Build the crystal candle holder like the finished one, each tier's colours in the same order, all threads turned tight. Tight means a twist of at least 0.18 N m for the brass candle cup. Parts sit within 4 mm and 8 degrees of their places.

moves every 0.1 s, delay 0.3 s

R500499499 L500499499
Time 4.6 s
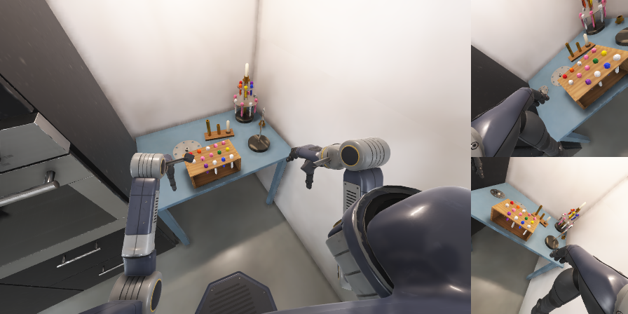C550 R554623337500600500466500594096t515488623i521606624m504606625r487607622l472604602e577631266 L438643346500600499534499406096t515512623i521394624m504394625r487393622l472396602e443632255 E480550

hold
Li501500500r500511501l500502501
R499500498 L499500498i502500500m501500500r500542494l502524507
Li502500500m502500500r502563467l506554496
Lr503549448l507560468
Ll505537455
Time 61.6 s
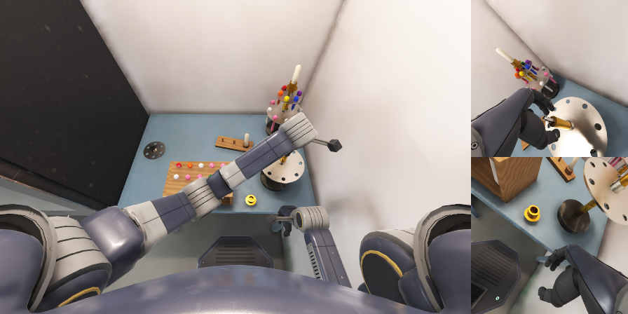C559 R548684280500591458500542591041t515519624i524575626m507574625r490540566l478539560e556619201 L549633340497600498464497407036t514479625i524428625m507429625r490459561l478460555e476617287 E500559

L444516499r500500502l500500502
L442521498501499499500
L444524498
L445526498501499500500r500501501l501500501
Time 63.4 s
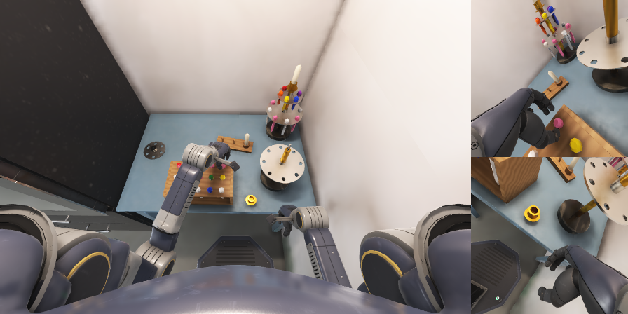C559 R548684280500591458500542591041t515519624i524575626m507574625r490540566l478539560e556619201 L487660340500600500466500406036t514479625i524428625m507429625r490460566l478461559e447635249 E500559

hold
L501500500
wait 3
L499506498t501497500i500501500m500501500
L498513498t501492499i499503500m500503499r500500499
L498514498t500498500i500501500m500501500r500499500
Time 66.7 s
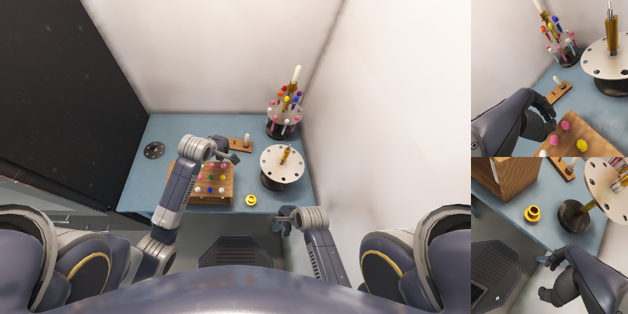C559 R548684280500591458500542591041t515519624i524575626m507574625r490540566l478539560e556619201 L487647340500600500466500406000t516459622i523445624m506445624r490460559l479460553e447635254 E500559

Lt500496500i500505500m500504500
Lt500496499i499503499m500503499
L500503499t500496499
L499514499t500503499i500494500m500495499
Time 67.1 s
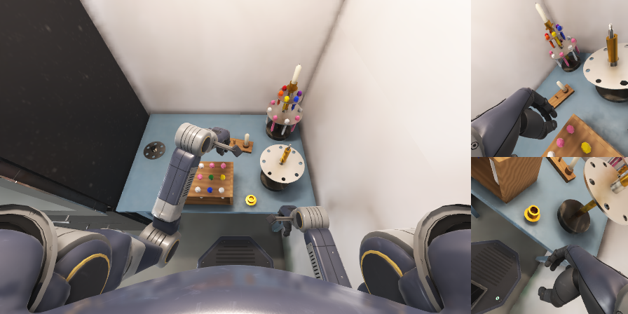C559 R548684280500591458500542591041t515519624i524575626m507574625r490540566l478539560e556619201 L488639340500600500466500406000t515461625i524446626m506447626r490460566l478461559e448634261 E500559

L499526499t500512500i502486501m500487500
L498537499t500517500i501485500m500483500
L498540499i500489500
L499532499t500507500
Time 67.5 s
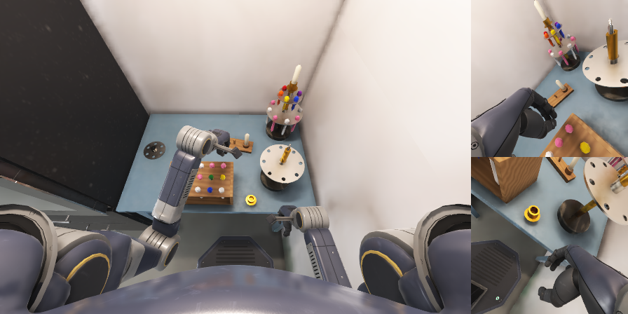C559 R548684280500591458500542591041t515519624i524575626m507574625r490540566l478539560e556619201 L488644340500600500466500406000t515460624i523445625m506446625r490460566l478461559e448634259 E500559

L500520499
L500509499
hold
hold
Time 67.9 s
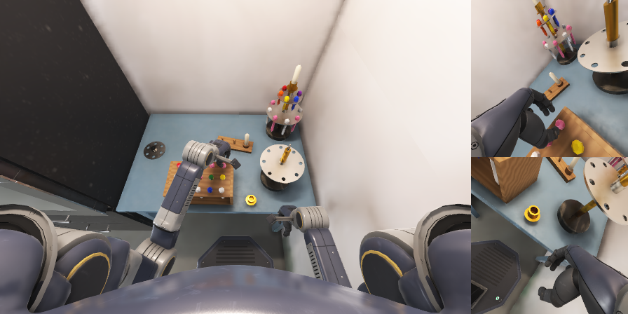C559 R548684280500591458500542591041t515519624i524575626m507574625r490540566l478539560e556619201 L487659340500600500466499406030t515475624i524431626m507431625r490460566l478461559e447635251 E500559

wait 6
L499500499
hold
hold
L498506498
L497513497
L498514497
L499510499
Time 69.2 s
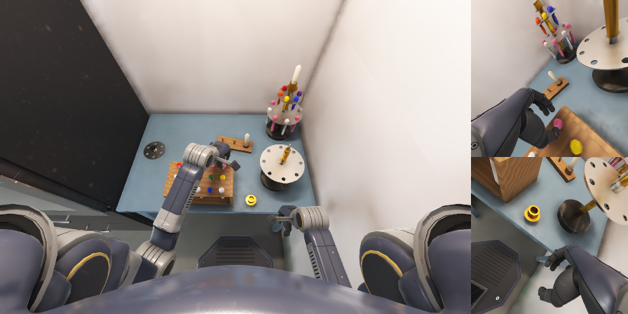C559 R548684280500591458500542591041t515519624i524575626m507574625r490540566l478539560e556619201 L487660340500600500466500406030t515476624i524431626m507431625r490460566l478461559e447635250 E500559

L500505500
hold
hold
hold
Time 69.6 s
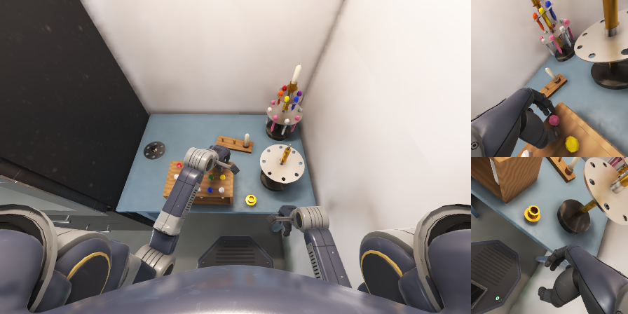C559 R548684280500591458500542591041t515519624i524575626m507574625r490540566l478539560e556619201 L487665340500600500466500406030t515476624i524431626m507431625r490460566l478461559e446635247 E500559

Lt500495500i500506500m500504500
hold
Li500506499m500504500
Lt500497500i500506499m500504500
Lt500497500i500505500m500504500
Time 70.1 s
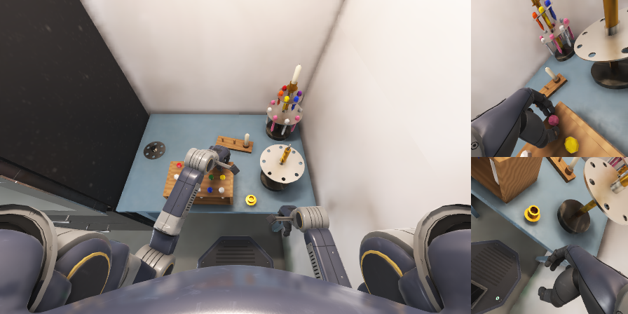C559 R548684280500591458500542591041t515519624i524575626m507574625r490540566l478539560e556619201 L487666340500600500466500406025t515473624i524434626m507433625r490460566l478461559e446635247 E500559

Lt500497500m500504500
Lt500501500i500499500m500504500
Lm500505500
Lt500496499i499503499m500500499
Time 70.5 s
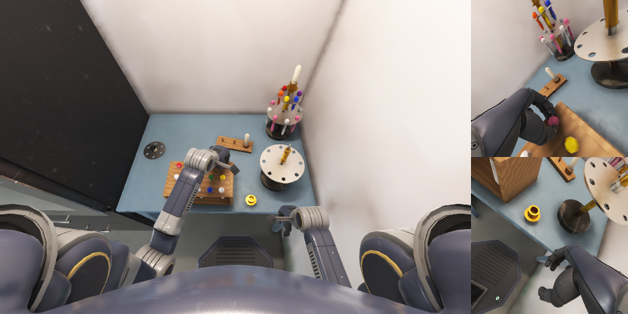C559 R548684280500591458500542591041t515519624i524575626m507574625r490540566l478539560e556619201 L487666340500600500466500406017t515470624i524440625m507438625r490460566l478461559e446635247 E500559

Lt501490498i499505499m500502499r500500498l501500498
L499495498t500493499i499504500m500500499r500500497
L499487498m500502499r500500497l501500497
L500476499t500496499i500503499m499503499r500500497
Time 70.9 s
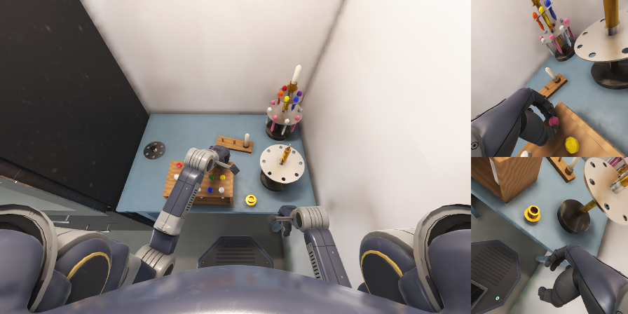C559 R548684280500591458500542591041t515519624i524575626m507574625r490540566l478539560e556619201 L487666340500600500466500406016t515470624i524441625m507439625r490460566l478461559e446635247 E500559

L500466500t500495499i500503499m499503499r500500497l500500498
L500460500t501495498i500503499m500503499r500500497l500500498
L500467499t500500501i501502501m500502501r500500504l500500504
L500483499t499501502m500502502
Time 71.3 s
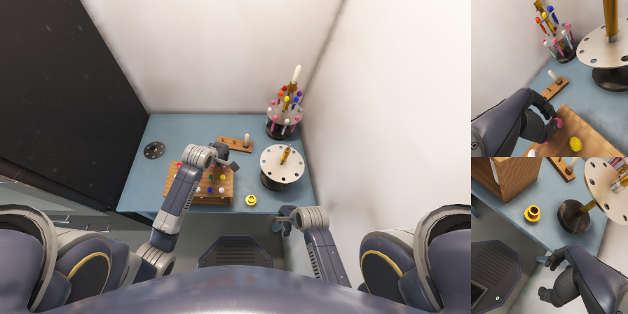C559 R548684280500591458500542591041t515519624i524575626m507574625r490540566l478539560e556619201 L487658340500600500466500406006t515464623i523444625m506441624r490460562l479461556e447635249 E500559

Li500503501m500502501
Lt500497501m500504500
Lt500499500i499500500m501500500
L499509499t500510500i500486501m500489500
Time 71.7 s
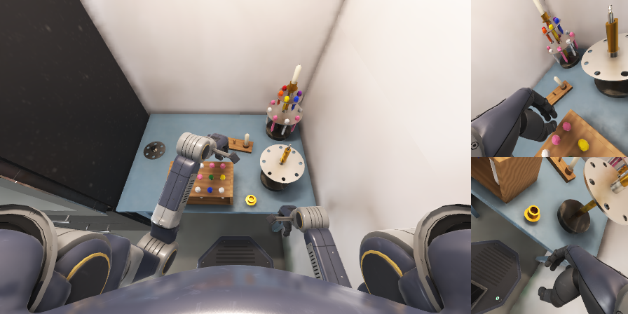C559 R548684280500591458500542591041t515519624i524575626m507574625r490540566l478539560e556619201 L487647340500600500466500406002t515463624i524447625m506444625r491460565l479461559e447635255 E500559

L499522499t500515500i500482500m500484500
L499528499
L499526500
L499517499
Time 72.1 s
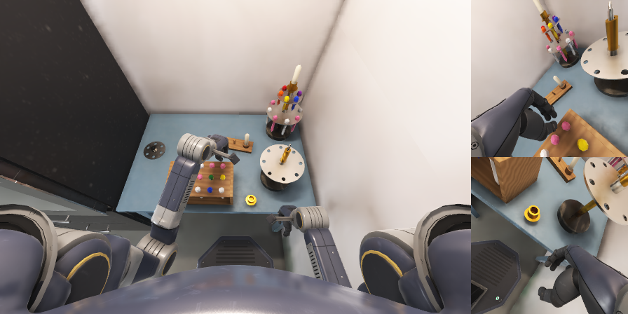C559 R548684280500591458500542591041t515519624i524575626m507574625r490540566l478539560e556619201 L486650340500600500466500406011t515466625i523441626m506439625r490460566l479461560e447635254 E500559

L500506499
hold
hold
hold
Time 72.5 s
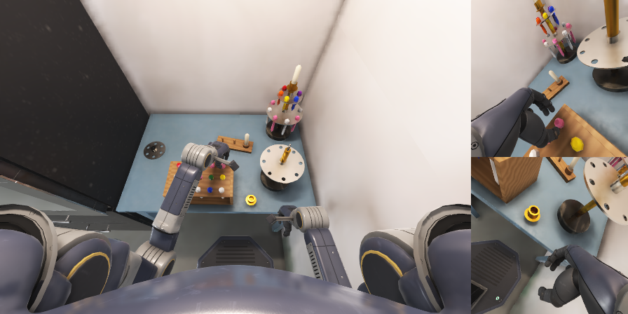C559 R548684280500591458500542591041t515519624i524575626m507574625r490540566l478539560e556619201 L486660340500600500466500406030t515476625i523431626m506430625r490460566l479461560e447635249 E500559

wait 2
L500507499
L500513498
L499514498
L499510499
L500506499
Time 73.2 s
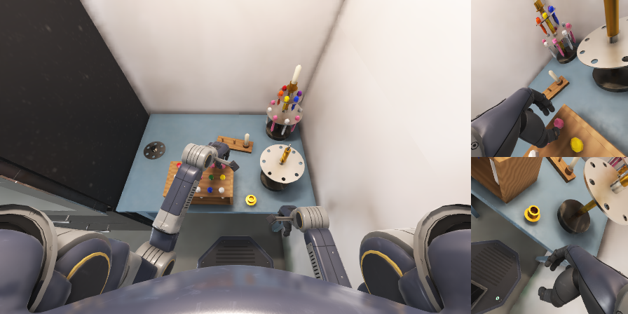C559 R548684280500591458500542591041t515519624i524575626m507574625r490540566l478539560e556619201 L486661340500600500466500406031t515476625i523431626m506430625r490460566l479461560e447635249 E500559

hold
hold
hold
Lt500494500i500506500m500505500
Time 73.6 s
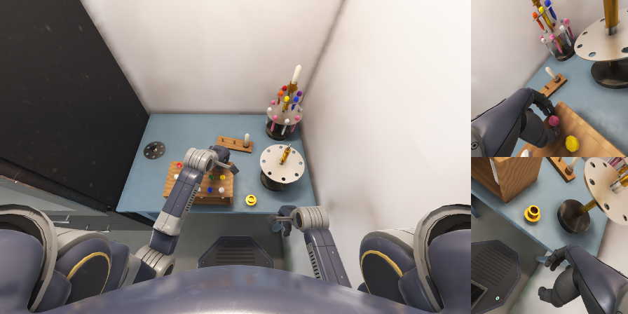C559 R548684280500591458500542591041t515519624i524575626m507574625r490540566l478539560e556619201 L486666340500600500466500406031t515476625i523431626m506430625r490460566l479461560e446635247 E500559

hold
Lt500494500i500506500m500505500
Lt500495500i500506500m500505500
Lt500495500i500506500m500505500
Lt500500499i500502500m500505500
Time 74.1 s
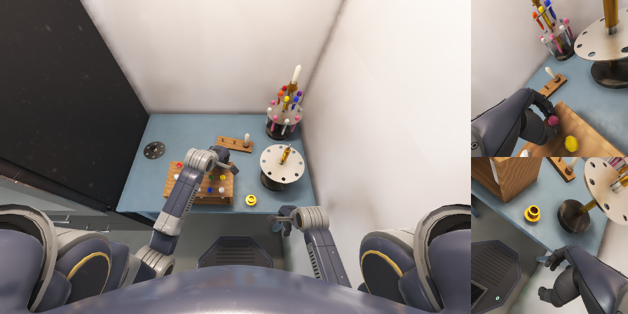C559 R548684280500591458500542591041t515519624i524575626m507574625r490540566l478539560e556619201 L486666339500600500466500406021t515471625i523436626m506435625r490460566l479461560e446635247 E500559

Lt500496499i500503499m500501499
Lt501491497i499504498m500502498r500499498l500500498
Lt501488497i499505498m500503498r500500497
Ll501500497
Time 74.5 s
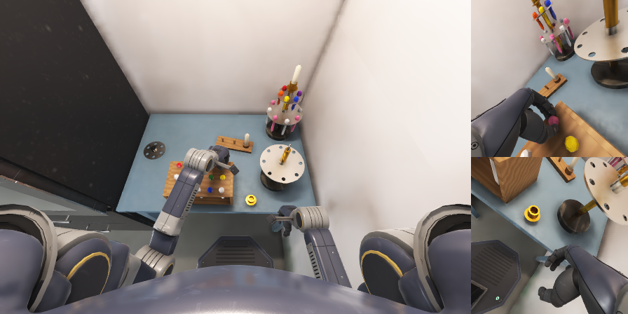C559 R548684280500591458500542591041t515519624i524575626m507574625r490540566l478539560e556619201 L486666340500600500466500406016t515470625i524440626m506439626r490460566l479461560e446635247 E500559

L499495499m500504498r500500497
L499486499i499506498r500500497l501499497
L500475499
L500466499t501489497r499500497l500500498
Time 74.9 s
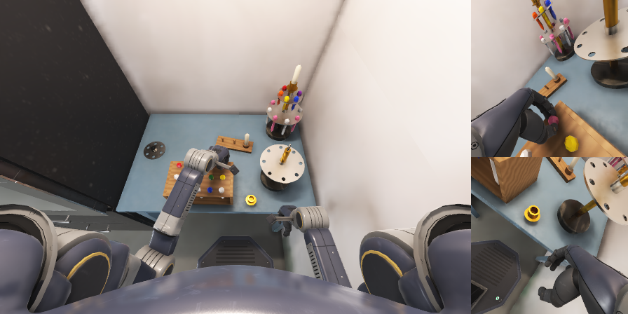C559 R548684280500591458500542591041t515519624i524575626m507574625r490540566l478539560e556619201 L486666339500600500466500406014t515468624i524440626m506438625r491460563l479461557e446635247 E500559

L500460499l500500498
L500458499t502489497m500504499r500499497l500500498
L502459500t502489497r500499498l500499498
L506462501
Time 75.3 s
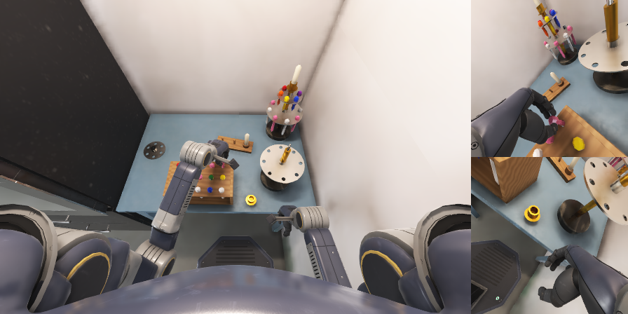C559 R548684280500591458500542591041t515519624i524575626m507574625r490540566l478539560e556619201 L486654339500600500466500406013t515467624i524440625m506438625r490460559l479460554e447635250 E500559

L518467504
L535472509t500497499i500502500m499502499r500499499l500499499
L546478512t498506503i501499502m500500502r500501509l500502508
L532488508t498504503i501501502m500502502
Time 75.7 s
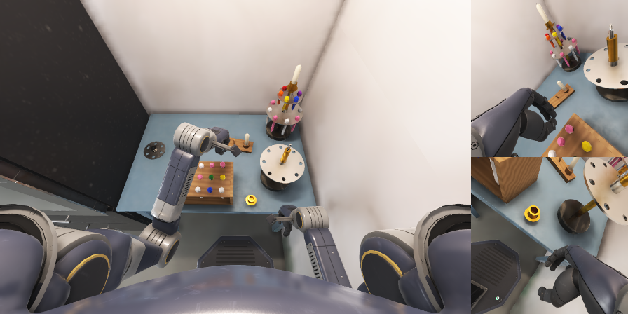C559 R548684280500591458500542591041t515519624i524575626m507574625r490540566l478539560e556619201 L488637340500600500467500406000t517458622i523445624m506442624r490459557l479459552e448634261 E500559

L511497502t499502502i500503501
L500500499t500497501i500505500m500505500
Lt500495500m500505500
Lt500497499i500503499m500502499
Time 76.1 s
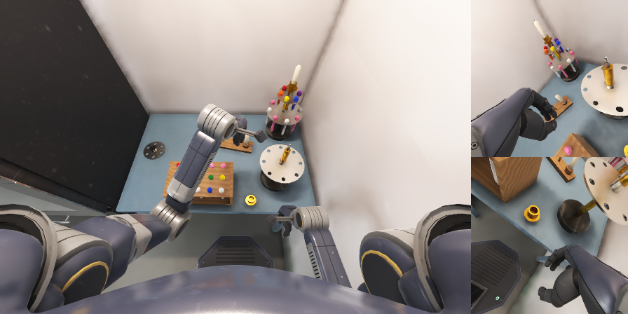C559 R548684280500591458500542591041t515519624i524575626m507574625r490540566l478539560e556619200 L503629344500600500467499406003t515462624i524445626m506443625r490460565l478461559e454629276 E500559

Lt501492497i499505498m500503498r500499499l501500498
Lt501488496i498506498m500505498r500500497l501500497
Lt501494498i499503499m500503499r500500497
L497503498t500498499i499501499m500501500
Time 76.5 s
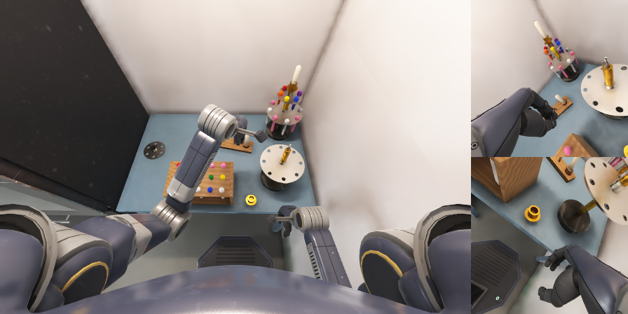C559 R548684280500591458500542591041t515519624i524575626m507574625r490540566l478539560e556619201 L503629344500600500466500406000t515459624i524449626m506448625r490460566l478461560e454629276 E500559

L491513496t500505500i500495500m500494500r500500501l500500501
L484525495t500514501i502487501m500487501r500500502
L475538493t500517501i502481501m500487500l500500502
L471545492i500487499m500488500r500500502
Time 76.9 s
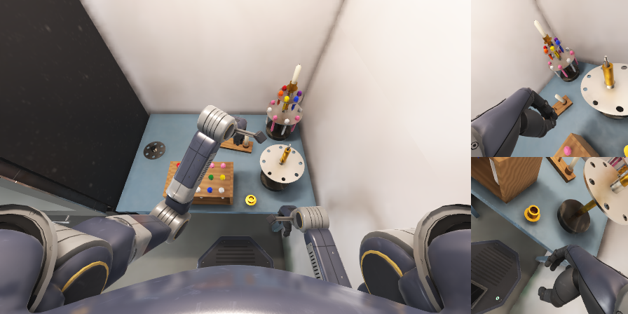C559 R548684280500591458500542591041t515519624i524575626m507574625r490540566l478539560e556619201 L502631344500600500466500406000t515458624i524449625m507448625r490460563l479461557e454629275 E500559

L473545492i499494499l500500501
L479540494
L487530496
L494519497
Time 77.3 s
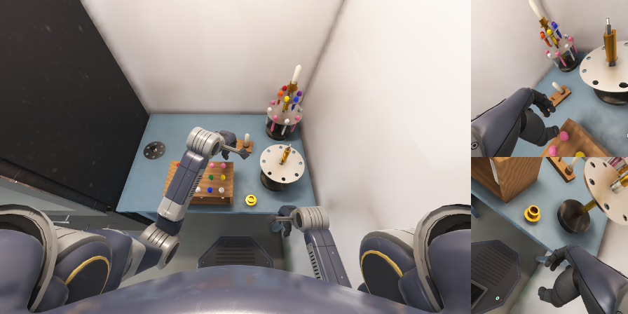C559 R548684280500591458500542591041t515519624i524575626m507574625r490540566l478539560e556619201 L492648341500600500466500406027t515474625i525432625m507433625r490460566l479461559e449634261 E500559

L498509498
hold
hold
hold
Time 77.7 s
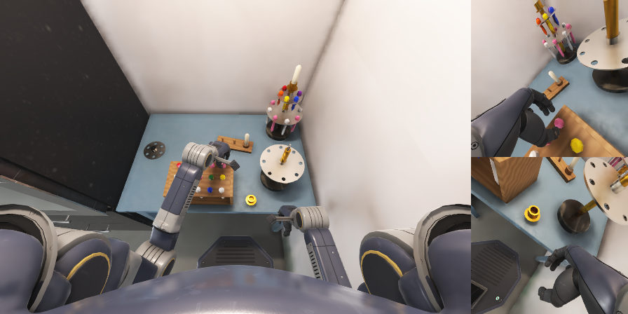C559 R548684280500591458500542591041t515519624i524575626m507574625r490540566l478539560e556619201 L487660340500600500466500406030t515475625i524431625m507430625r490460566l479461559e447635250 E500559

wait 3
L500506499
L500513499
L500514499
L500510499
L500505499
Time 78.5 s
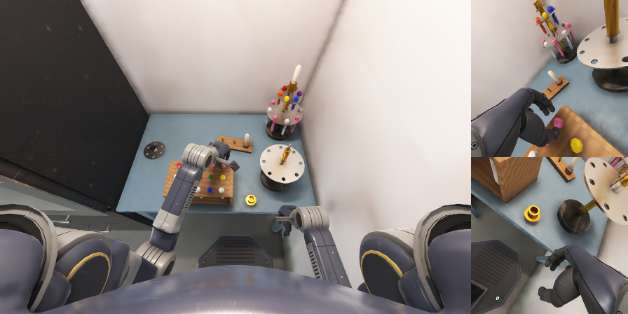C559 R548684280500591458500542591041t515519624i524575626m507574625r490540566l478539560e556619201 L487661340500600500466500406030t515475625i524431625m507430625r490460566l479461559e447635249 E500559

hold
hold
hold
Lt500493499i500505500m500505500
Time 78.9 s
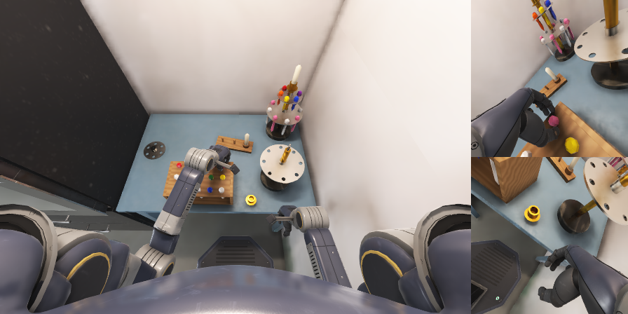C559 R548684280500591458500542591041t515519624i524575626m507574625r490540566l478539560e556619201 L487666340500600500466500406030t515475625i524431625m507430625r490460566l479461559e446635247 E500559

hold
Lt500494500i500505500m500505500
Lt500497500i500505500m500505500
Lt500497500i500505500m500505500
Lt500501500i499505500m499500500
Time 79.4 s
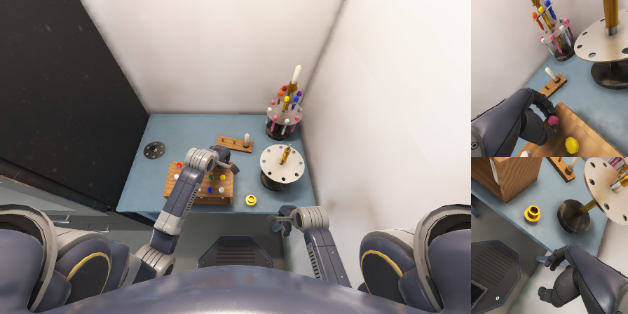C559 R548684280500591458500542591041t515519624i524575626m507574625r490540566l478539560e556619201 L487666340500600500466500406020t515470624i524436625m507435625r490460566l479461559e446635247 E500559

Li499506500m500499500
Lt500495499i499501499m500503499
Lt501489497i499502498m500505498r500499498l500499498
Lt501490498i500501499m500504499r500500497l501500497
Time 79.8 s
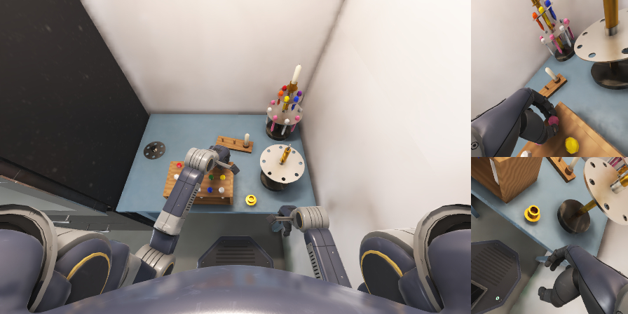C559 R548684280500591458500542591041t515519624i524575626m507574625r490540566l478539560e556619201 L487666340500600500466500406016t515470625i524441626m506437625r490460566l479461559e446635247 E500559

L499495499i500503499l501500497
L500487499t501492498m500504499r500500497l501500498
L500477500t500495498i499504499m500504498r500500497l500500498
L500466500t500497499m500503499r500500497l500500498
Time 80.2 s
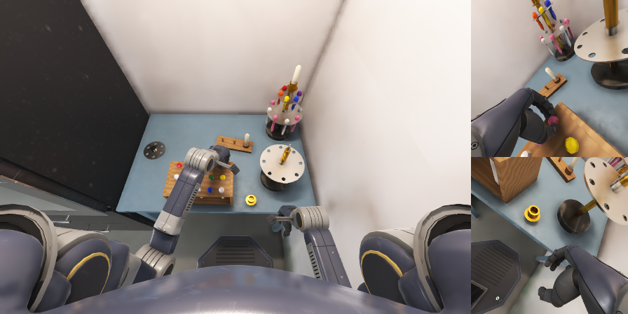C559 R548684280500591458500542591041t515519624i524575626m507574625r490540566l478539560e556619201 L487665340500600500466500406013t515467624i524440625m506438625r490460564l479461557e446635247 E500559

L500460499t500497500i500502500r500500497l500500498
L500466499t500502502i501501501m500502502r499500505l500500505
L500483499t500502502i501502501m500502502
Lt500500502i500503501m500503501
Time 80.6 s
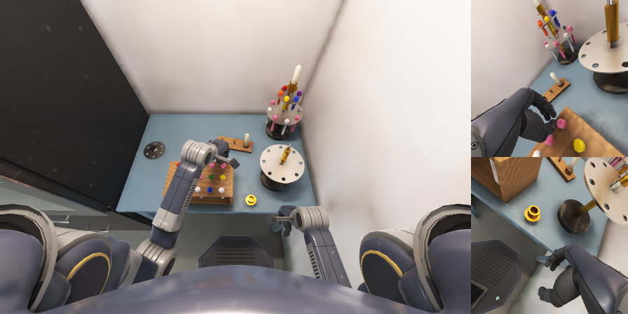C559 R548684280500591458500542591041t515519624i524575626m507574625r490540566l478539560e556619201 L487654340500600500466500406001t515460622i523445624m506443624r491460560l479461554e447635251 E500559

Lt500497501i500504500m500505500
L500503499t500506500i500492500m500493500
L500516499t500515500i500484500m500484500
L500527499i500483501
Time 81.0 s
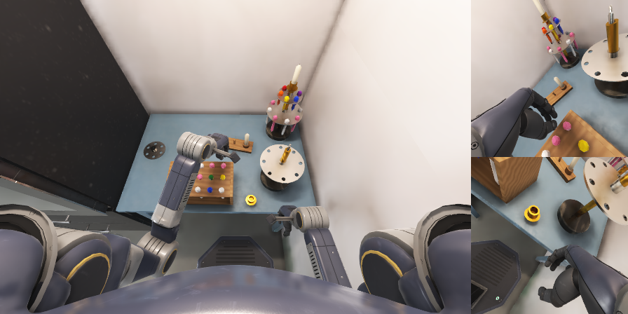C559 R548684280500591458500542591041t515519624i524575626m507574625r490540566l478539560e556619201 L487647340500600500466500406000t515461625i524447626m507446626r490460566l479461559e447635255 E500559

L499528499i500491500
L499521499
L499511498
L500503499
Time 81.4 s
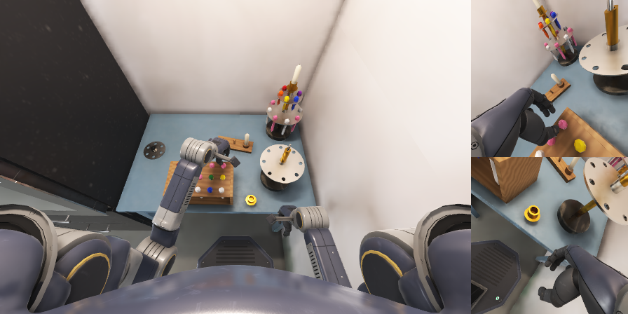C559 R548684280500591458500542591041t515519624i524575626m507574625r490540566l478539560e556619201 L487655340500600500466499406027t515473625i524432626m507432626r490460566l479461560e447635252 E500559

hold
hold
hold
hold
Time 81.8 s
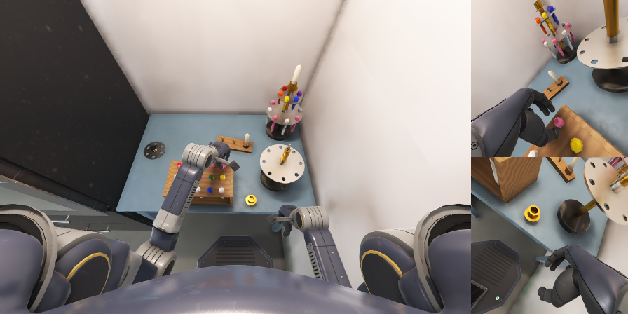C559 R548684280500591458500542591041t515519624i524575626m507574625r490540566l478539560e556619201 L487660340500600500466500406029t515475625i524431626m507431626r490460566l479461560e447635249 E500559

hold
L500500499
L500502498
L500505498
L500505498
L500505499
L500505499
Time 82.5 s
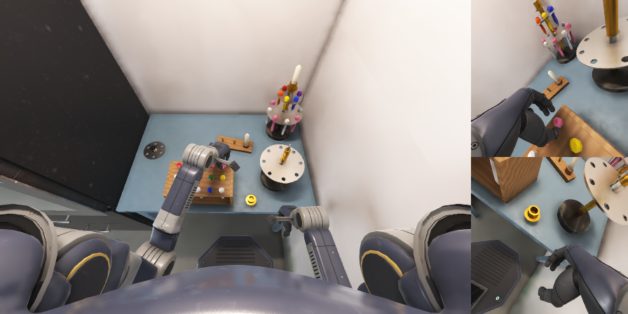C559 R548684280500591458500542591041t515519624i524575626m507574625r490540566l478539560e556619201 L487661340500600500466500406029t515475625i524431626m507431626r490460566l479461560e447635249 E500559

L500505499
L499505499
L499505500
L500504500
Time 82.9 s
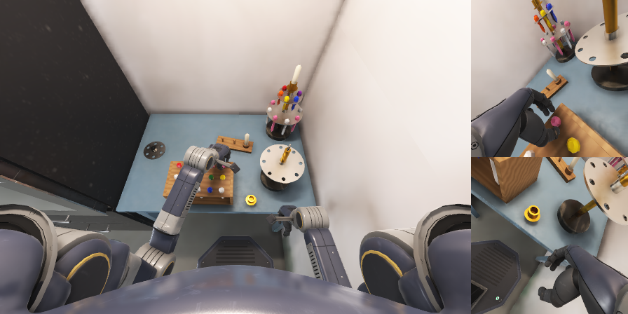C559 R548684280500591458500542591041t515519624i524575626m507574625r490540566l478539560e556619201 L487663340500600500466500406029t515475625i524431626m507431626r490460566l479461560e447635248 E500559

L500503499
L500503498
L500503499
hold
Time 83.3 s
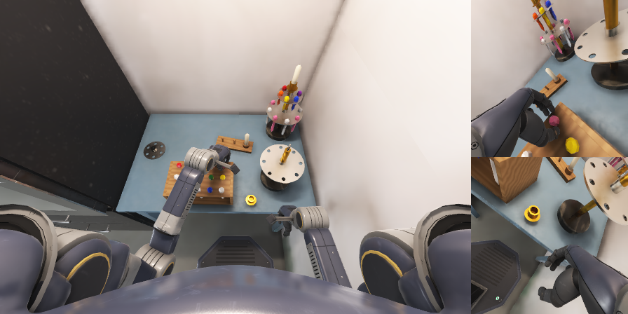C559 R548684280500591458500542591041t515519624i524575626m507574625r490540566l478539560e556619201 L487665340500600500466500406029t515475625i524431626m507431626r490460566l479461560e447635247 E500559

L500501499
L499501499
L499501499
L500501499
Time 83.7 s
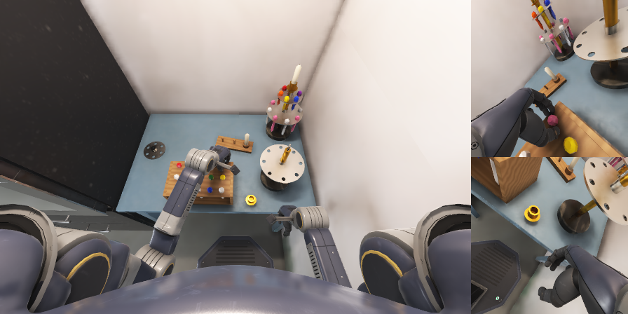C559 R548684280500591458500542591041t515519624i524575626m507574625r490540566l478539560e556619201 L487666340500600500466500406029t515475625i524431626m507431626r490460566l479461560e446635247 E500559

L500501499
L500502499
L500503499
L500500499t500501499
hold
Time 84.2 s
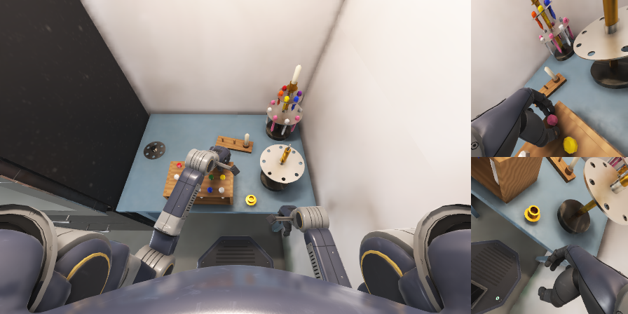C559 R548684280500591458500542591041t515519624i524575626m507574625r490540566l478539560e556619201 L487667340500600500466500406030t515475625i524431626m507431626r490460566l479461560e446635247 E500559

hold
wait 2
Lm500499500
Li500501500m500501500
L500498499t500496501i500505500m500505500
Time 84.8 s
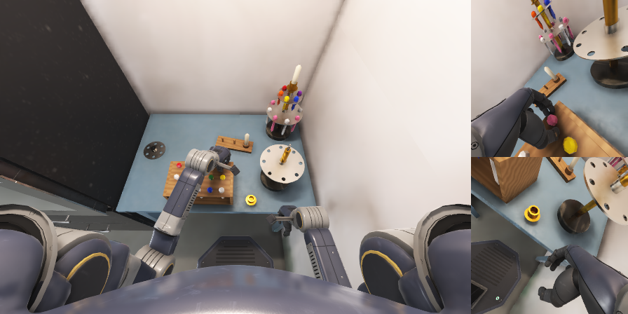C559 R548684280500591458500542591041t515519624i524575626m507574625r490540566l478539560e556619201 L487667340500600500466500406030t515476624i524431625m507431625r490460566l479461560e446635247 E500559

L500497499501499499500
L500497500t500496500i500506500m500505500
Lt500494500i500506500m500505500
Li500506500m500505500
Lt500495500i500506500m500506500
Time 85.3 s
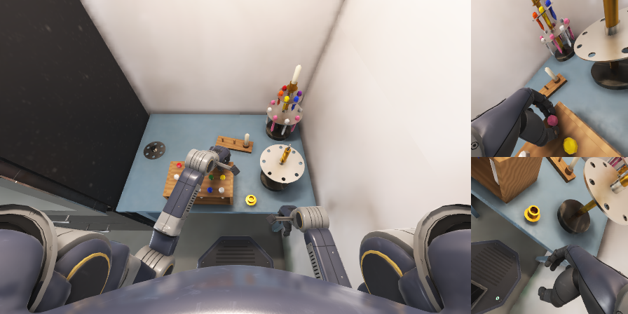C559 R548684280500591458500542591041t515519624i524575626m507574625r490540566l478539560e556619201 L487666340501600501467501406023t515473625i524436626m507436625r490460566l479461560e446635247 E500559

Lt500498499i500502499m500501499
Lt500493498i499502499m500502498l500500499
L499500499t501488496i499503498m499504497r500500497l500500497
Lt501486496i499505498m499506498l501500497
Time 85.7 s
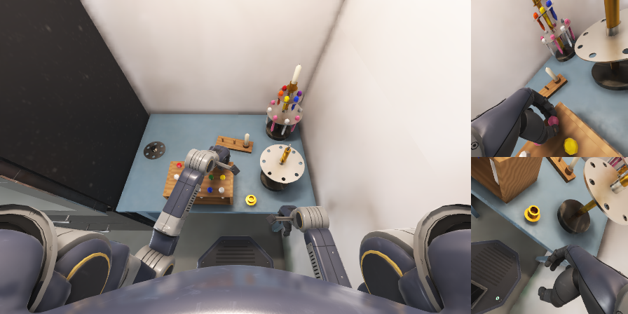C559 R548684280500591458500542591041t515519624i524575626m507574625r490540566l478539560e556619201 L487666340501600501467501406015t515471625i524441626m507440626r490460566l479461560e446635247 E500559

Lt501488497i499506498r500500497
Lm500506498r500500497l501499498
Ll501499498
Lr500500497l500500498
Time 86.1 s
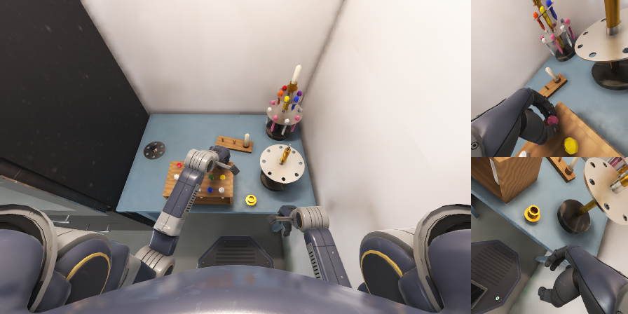C559 R548684280500591458500542591041t515519624i524575626m507574625r490540566l478539560e556619201 L487666340501600501467501406014t515468624i524441625m506439625r490460563l479461557e446635246 E500559

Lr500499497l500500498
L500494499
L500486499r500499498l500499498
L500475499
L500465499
